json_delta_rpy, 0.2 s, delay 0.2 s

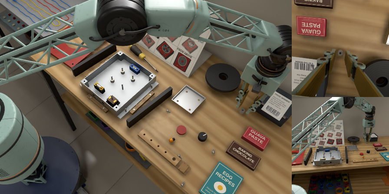R -40 -1041 53, 0 0 -100, 75 66 0, 30. Base. Camera -534 -585 947, 54 -6 -84, -12 -99 0

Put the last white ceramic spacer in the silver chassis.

{"arm": {"position": {"x": 0.2, "y": 0.1, "z": -11.4}}}
